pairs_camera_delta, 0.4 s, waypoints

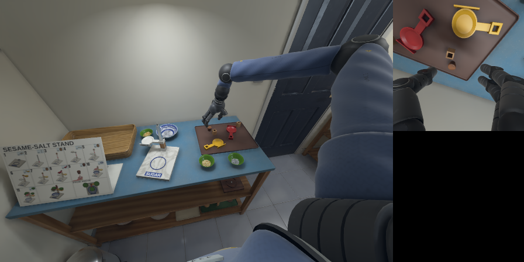R 116 -73 931, -10 59 80, -85 37 -38, 96, tips 0 -60 176, 15 59 178, -15 58 178. Base. Head -22 40. Camera 702, 0 -76 -65

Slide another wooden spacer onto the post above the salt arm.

position x=+26 y=+9 z=+29 rotation rx=+2.0 ry=+6.7 rz=+9.7 grip=+1 thumb thumb_x=+0 thumb_y=+0 thumb_z=+0 index index_x=+0 index_y=+1 index_z=+0 middle middle_x=+0 middle_y=+0 middle_z=+0 | base forward=+0 left=+0 turn_left=+0.0
